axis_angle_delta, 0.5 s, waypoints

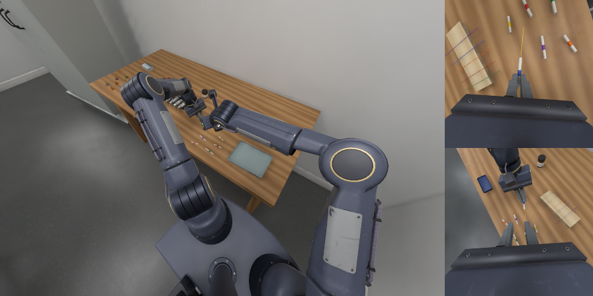R 335 403 212, 23 62 -75, 94 -34 0, 24. L 413 552 60, 16 -34 -93, -91 33 -27, 6. Camera 25 51 699, 41 37 -83, 67 -74 0

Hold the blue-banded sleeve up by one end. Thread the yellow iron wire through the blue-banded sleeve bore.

right position: 0.0 0.1 -0.1; rotation: -0.66 0.50 0.57 0.1
left position: 1.4 0.2 -4.1; rotation: 0.37 0.93 -0.03 15.9; gripper: 0.6
